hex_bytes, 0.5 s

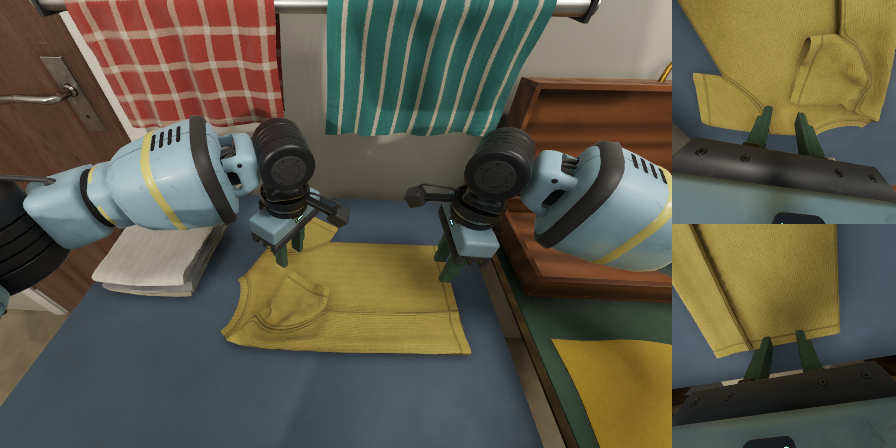R 188 407 296, -6 100 -1, 5 1 100, 33. L -84 405 324, -8 100 4, -55 -1 -83, 33. Base. Head 3 46. Camera 1241, 0 72 70, 100 0 0

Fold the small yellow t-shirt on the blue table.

7BD9EE81F7FFA317FFB2A7DC4C982480D54E7AEAD5800800800800800
